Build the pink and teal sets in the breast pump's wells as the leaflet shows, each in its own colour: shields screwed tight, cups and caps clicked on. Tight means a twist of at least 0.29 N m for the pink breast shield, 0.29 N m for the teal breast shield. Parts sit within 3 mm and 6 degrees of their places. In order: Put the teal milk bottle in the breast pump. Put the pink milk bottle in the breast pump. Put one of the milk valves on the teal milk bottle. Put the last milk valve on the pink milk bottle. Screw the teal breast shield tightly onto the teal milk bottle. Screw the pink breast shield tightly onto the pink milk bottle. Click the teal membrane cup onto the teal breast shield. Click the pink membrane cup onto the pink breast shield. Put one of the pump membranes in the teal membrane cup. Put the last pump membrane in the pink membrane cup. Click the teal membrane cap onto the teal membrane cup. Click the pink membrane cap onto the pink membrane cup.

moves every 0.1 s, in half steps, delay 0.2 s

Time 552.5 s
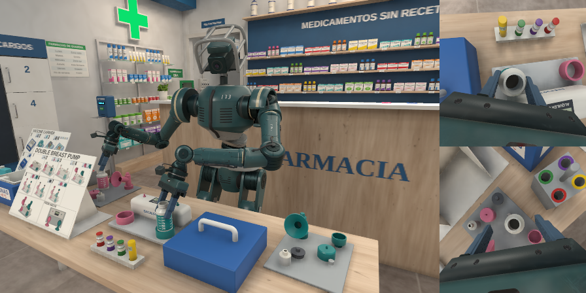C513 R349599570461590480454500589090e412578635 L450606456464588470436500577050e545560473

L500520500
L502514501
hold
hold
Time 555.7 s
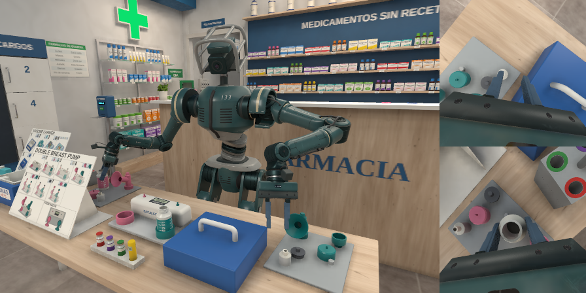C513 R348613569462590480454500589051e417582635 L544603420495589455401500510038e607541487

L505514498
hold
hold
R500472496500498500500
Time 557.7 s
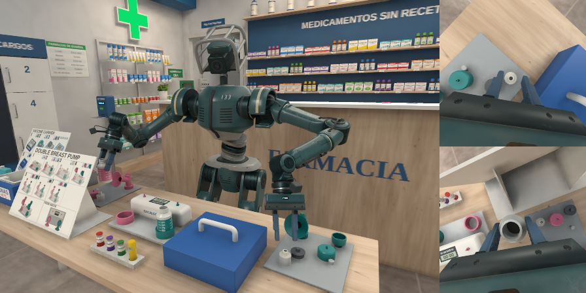C513 R379584513474590466420500559051e390568601 L546608419497589455400500506038e607542487

R591502440500480500500e504494437
R591506444500480500500e514502438
R588510447500482500500e515502441
R574520458498484499500e509498458
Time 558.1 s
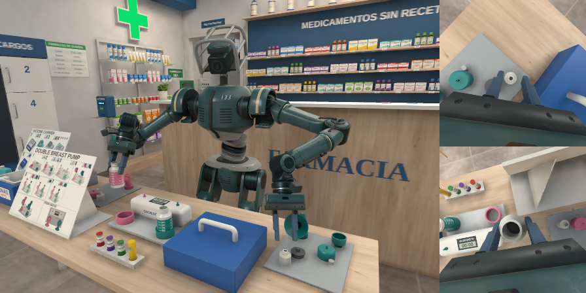C513 R398584500479590462412499547051e390566587 L546608419497589455400500506038e607542487

R552524470498488499500e508500475
R527516486501492498500
R509504495
hold
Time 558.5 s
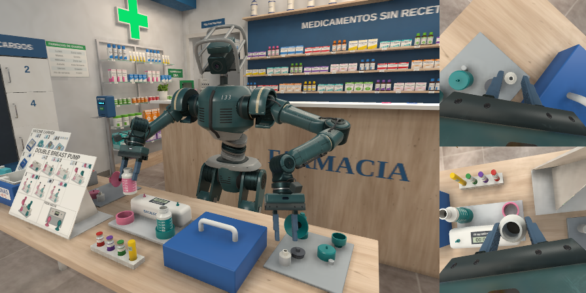C513 R412588492484590460407500537051e393567577 L546608419497589455400500506038e607542487

hold
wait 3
R493504479
R486508455
R484516446
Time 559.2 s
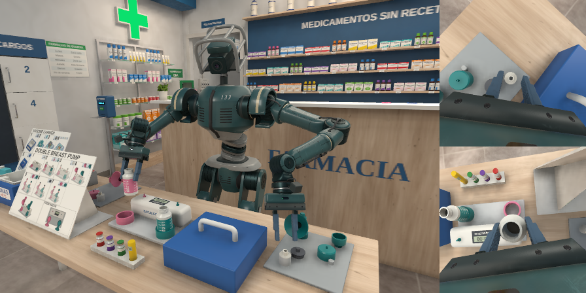C513 R412588492484590460407500537051e393567577 L546608419497589455400500506038e607542487

R487522449
R491532464
R495542482
R498548495
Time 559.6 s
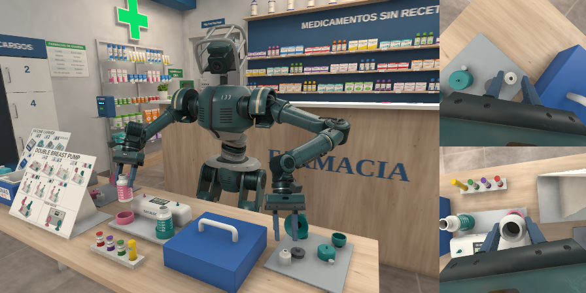C513 R409592481484591461407500537051e396567569 L546608419497589455400500506038e607542487

R498548499
R500540500
R500532500
R500524500
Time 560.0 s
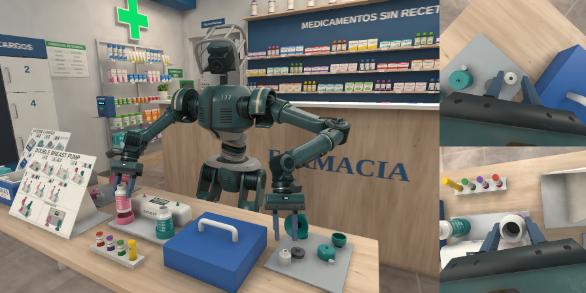C513 R409600479484590460407500537051e397569571 L546608419497589455400500506038e607542487

R500522500
R500520500
R500520500
R500520500
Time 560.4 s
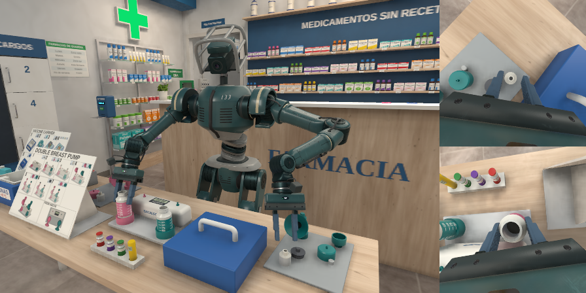C513 R409606479484590460407500537051e398571572 L546608419497589455400500506038e607542487

R500518500
R500512500
hold
R499506502500500500500
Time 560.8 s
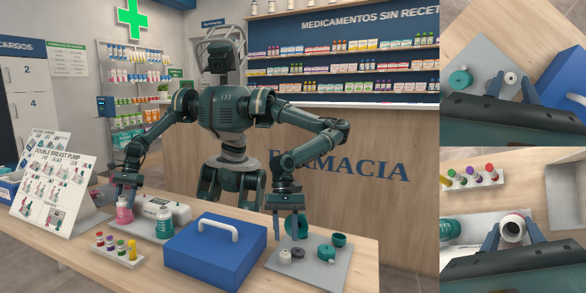C513 R409610479484590460407500537051e399572573 L546608419497589455400500506038e607542487

hold
R499506502500500500514
hold
R500506500
hold
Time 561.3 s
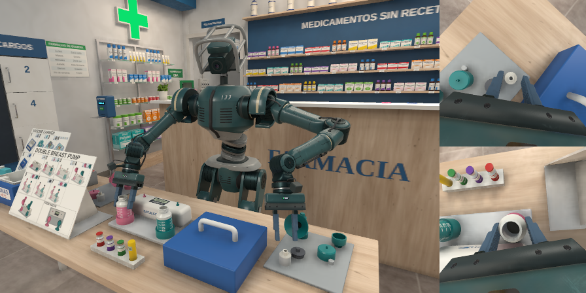C513 R409611479484590460407500537057e399572573 L546608419497589455400500506038e607542487

R502494501 L500502500500500500489
R500464500 L500522500
R499432502 L500542500
R498420508500504500500 L500548500
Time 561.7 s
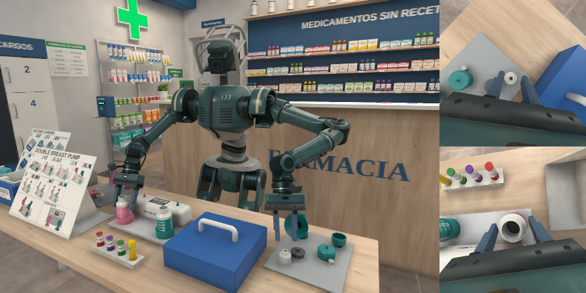C513 R409610480484590460407500537065e399573573 L546608419497589455400500506031e607542487

R496430522500508500500 L500540500500500500473
R487450554500514500500 L502522501
R477470584501520498473
R468488602501522498500 L499502502
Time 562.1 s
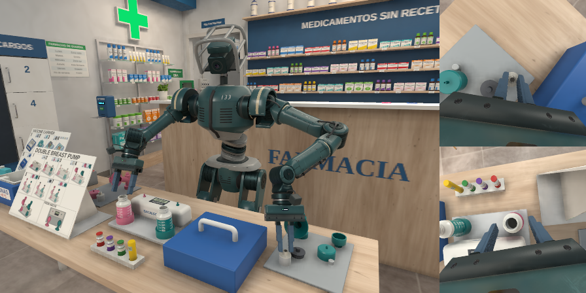C513 R408595483482590460409500540065e396568572 L546617419497589455400500506015e605545487

R462498606500522500500e477498593
R455508603502524501500
R444514597502524501500 L500502500
R431518589501524498500
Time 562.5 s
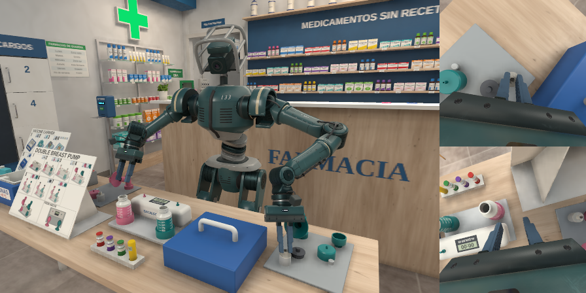C513 R401592504476590463416500555039e390567588 L546617419497589455400500506013e605546487

R422522580501522498500
R414526567500522500500
R408530558502522501500
R403534549500524500500
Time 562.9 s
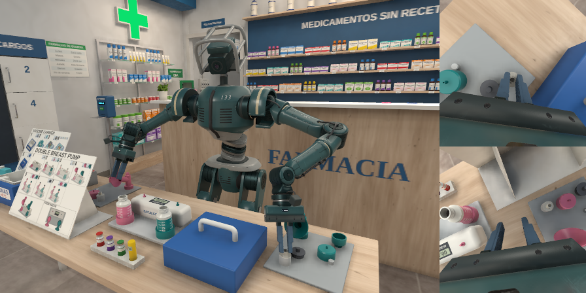C513 R386596522471590468427501568038e387561610 L546617419497589455400500506013e605546487

R406538543500524500500
R424542534500520500500
R448542521500514500500
R473526509501508503500
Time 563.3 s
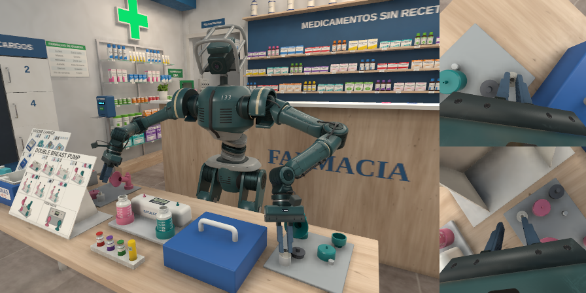C513 R366604532466590474439500579038e386553621 L546617419497589455400500506013e605546487

R492510503
hold
R500500500500500500500
L500496500
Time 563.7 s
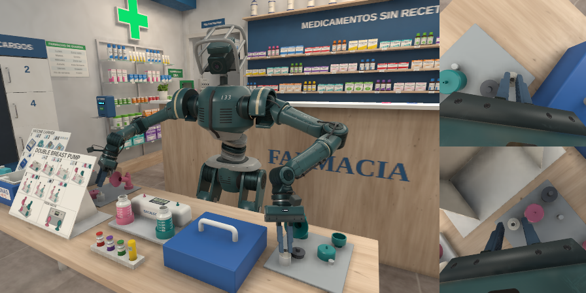C513 R361608534464590476443500582038e387554622 L546617419497589455400500506013e605546487

L500470500
L495440502500502500500
L472424511500510500500e506470496
L446426525500520500500
L424438534500524500500
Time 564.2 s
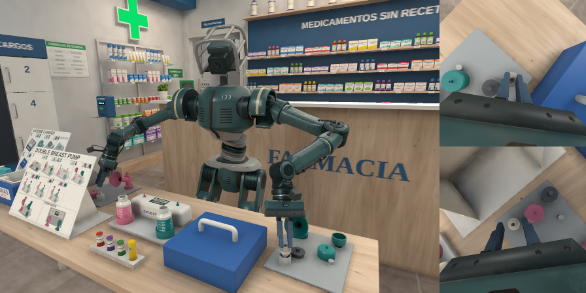C513 R361608534464590476443500582038e387553622 L545609419497589455400500507013e606542487

L408450542500526500500
L400458545500526500500
L400464547502526501500
L397468548502526501500
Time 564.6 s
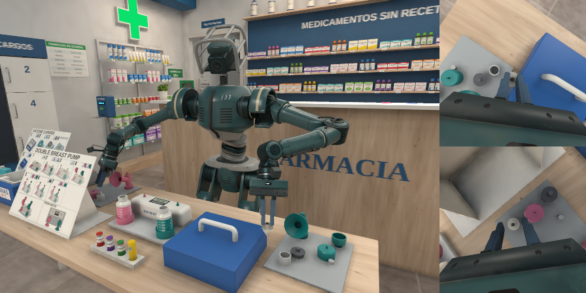C513 R361608534464590476443500582038e387553622 L531598426490589456403500523013e604542484

L396472550500526500500
L396476550500526500500
L396478550500526500500e427514467
L396478550500524500500
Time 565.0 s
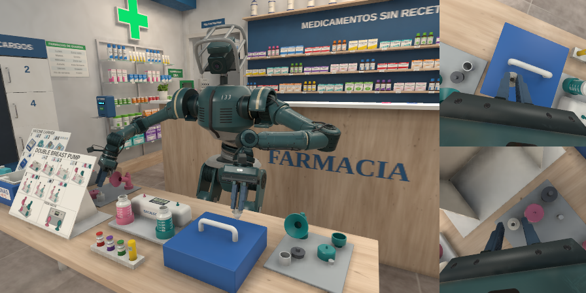C513 R361608534464590476443500582038e387553622 L507590438481589459410500543013e589548476

L396482550500526500500
L396486550502526501500
L396488550501526503500
L395492552499526502500
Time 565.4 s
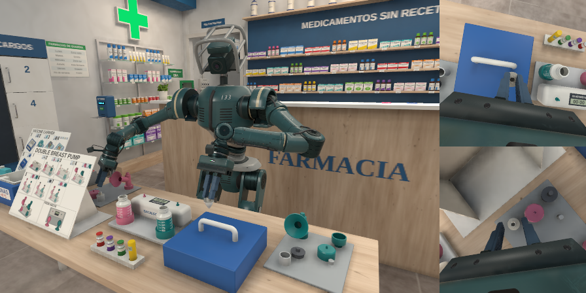C513 R361608534464590476443500582038e387553622 L488586447475589463418501557013e576550471

L398496551500526500500
L417508542500522500500
L439516530500516500500
L467514517499508502500
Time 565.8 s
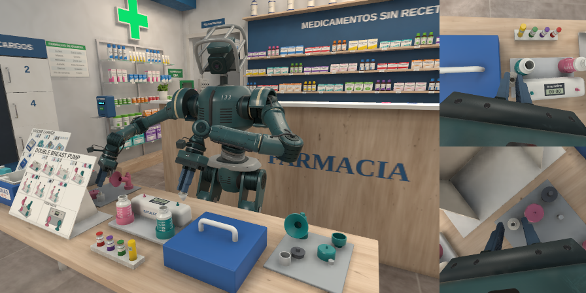C513 R361608534464590476443500582038e387553622 L463584459467589470432500574013e553552469

hold
hold
hold
hold
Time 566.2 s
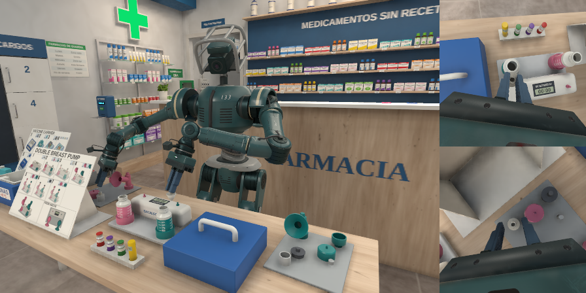C513 R361608534464590476443500582038e387553622 L457586462465589471436500577013e550553469

hold
hold
L485504486
L469510472
R500500500 L467520471
